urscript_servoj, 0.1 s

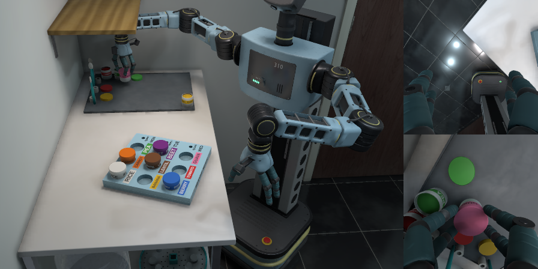R joints 75 109 -75 79 -85 91 65, 266 -680 906, 0 0 -100, 7 100 0, 36, tips 19 -26 130, 19 26 130, -19 29 130, -19 -29 130. L joints 88 44 -74 85 -93 104 -50, 532 236 949, 0 0 -100, 0 -100 0, 112, tips 19 66 131, 19 -66 131, -19 -66 131, -19 66 131. Torso joints 608. Base. Camera 1218 635 1676, -61 -53 -58, -67 74 2
servoj([1.3022, 1.8961, -1.3144, 1.3724, -1.4887, 1.5849, 1.1335]) # right
rq_move(172) # right
set_thumb([0.019, -0.026, 0.130]) # right
set_index([0.019, 0.026, 0.130]) # right
set_middle([-0.019, 0.029, 0.130]) # right
set_ring([-0.019, -0.029, 0.130]) # right
servoj([1.5364, 0.7658, -1.2946, 1.4766, -1.6209, 1.8197, -0.8697]) # left
rq_move(0) # left
set_thumb([0.019, 0.066, 0.131]) # left
set_index([0.019, -0.066, 0.131]) # left
set_middle([-0.019, -0.066, 0.131]) # left
set_ring([-0.019, 0.066, 0.131]) # left
set_torso([0.608])
set_base([0.000, 0.000, 0.0000])

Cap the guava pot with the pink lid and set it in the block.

servoj([1.3490, 1.9172, -1.3422, 1.4606, -1.5001, 1.5941, 1.1986]) # right
rq_move(206) # right
set_thumb([0.019, -0.015, 0.127]) # right
set_index([0.019, 0.007, 0.125]) # right
set_middle([-0.019, 0.008, 0.125]) # right
set_ring([-0.019, -0.008, 0.125]) # right
set_base([0.000, 0.000, -0.0001])
